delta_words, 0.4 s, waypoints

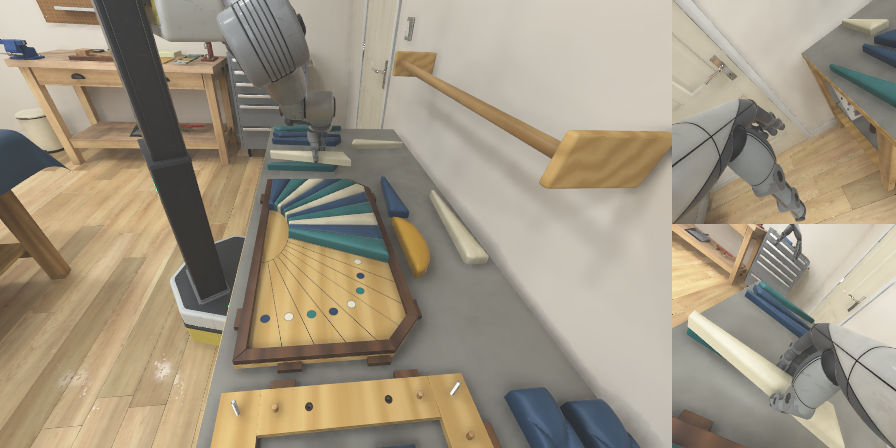R -51 394 900, 0 99 13, -4 -13 99, 30, tips 14 25 134, 25 71 136, 6 71 136, -11 72 131. L -299 323 1555, 0 100 0, -98 0 -19, 104, tips 9 10 133, 25 -112 135, 6 -113 135, -11 -113 131. Base. Camera 1296, 3 61 79, 100 -5 0

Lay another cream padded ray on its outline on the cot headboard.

R right 30 up 2 near 150 tipaway 6 cw 7 tipright 1 close 15t502519496i499490497m500493497r500500500 L right 0 B500500500
